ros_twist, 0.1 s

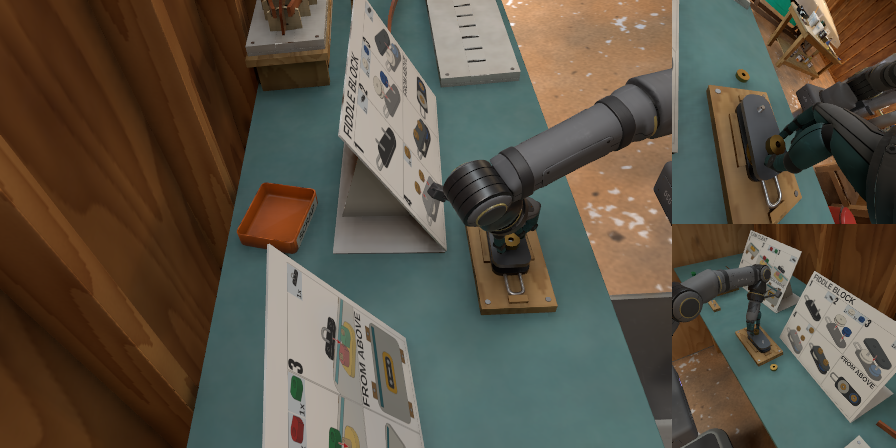R 492 107 65, 0 0 -100, -81 -59 0, 17, tips 12 18 105, 12 60 106, 5 36 62. Base. Camera 675 615 724, 10 -65 -76, -99 -2 -12

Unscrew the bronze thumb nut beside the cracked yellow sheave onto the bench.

twist: {linear: {x: 0.000, y: 0.000, z: 0.000}, angular: {x: 0.00, y: 0.00, z: 0.00}}
gripper: {position: 0.000}
thumb: {thumb_x: 0.002, thumb_y: 0.022, thumb_z: 0.000}
index: {index_x: 0.001, index_y: -0.027, index_z: 0.000}
middle: {middle_x: 0.000, middle_y: 0.000, middle_z: 0.000}
cmd_vel: {linear: {x: 0.000, y: 0.000}, angular: {z: 0.00}}
